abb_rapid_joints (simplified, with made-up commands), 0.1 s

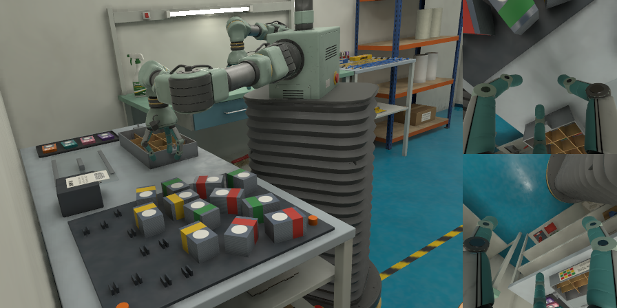R joints 100 48 -82 126 -117 121 134, 384 -203 199, 0 0 -100, 10 100 0, 142, tips 0 -82 147, 71 41 147, -71 41 147. L joints 68 85 -67 126 -128 112 59, 333 420 100, -1 0 -100, 57 82 -1, 66, tips 0 42 147, 35 -20 147, -35 -20 147. Torso joints 319. Base. Camera -382 1279 478, 46 -82 -34, -88 -47 -8
T_ROB_R: MoveAbsJ [99.7,48.2,-82.4,126.4,-117.4,120.7,133.8], v10, fine, tool0;
T_ROB_R: g_MoveTo 142.1;
T_ROB_R: Set_thumb [0.0,-81.8,146.7];
T_ROB_R: Set_index [70.7,40.8,146.7];
T_ROB_R: Set_middle [-70.7,40.8,146.7];
T_ROB_L: MoveAbsJ [67.8,84.8,-67.3,125.8,-127.6,112.0,59.4], v10, fine, tool0;
T_ROB_L: g_MoveTo 66.0;
T_ROB_L: Set_thumb [0.0,41.5,146.9];
T_ROB_L: Set_index [35.4,-20.4,146.9];
T_ROB_L: Set_middle [-35.1,-20.4,146.8];
Set_torso [318.7];
Set_base [0.0,0.0,0.0];

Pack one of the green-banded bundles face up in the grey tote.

T_ROB_R: MoveAbsJ [99.8,48.2,-82.4,126.3,-117.4,120.7,133.7], v10, fine, tool0;
T_ROB_L: MoveAbsJ [65.6,98.9,-69.7,128.2,-121.1,102.4,57.4], v600, fine, tool0;
T_ROB_L: g_MoveTo 74.7;
T_ROB_L: Set_thumb [0.0,45.5,146.9];
T_ROB_L: Set_index [39.4,-23.5,146.9];
T_ROB_L: Set_middle [-40.1,-23.4,146.8];
Set_torso [317.9];
